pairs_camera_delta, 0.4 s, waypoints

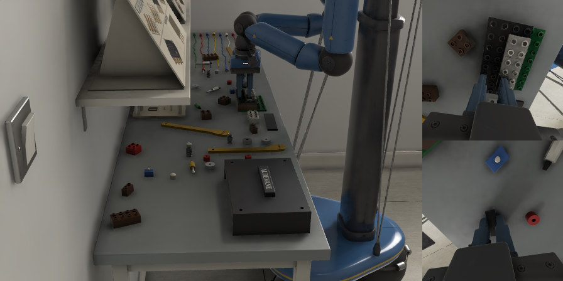R 129 -217 2147, 0 91 42, -95 -13 28, 15. L 110 -160 1927, 1 91 42, 100 -3 4, 23. Base. Camera 1505, -1 -91 -42

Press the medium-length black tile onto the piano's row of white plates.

R: position x=-1 y=-5 z=-4 rotation rx=+0.0 ry=-0.6 rz=-0.4 grip=-14 | L: position x=+1 y=+2 z=+0 grip=+1 | base forward=+0 left=+0 turn_left=+0.0
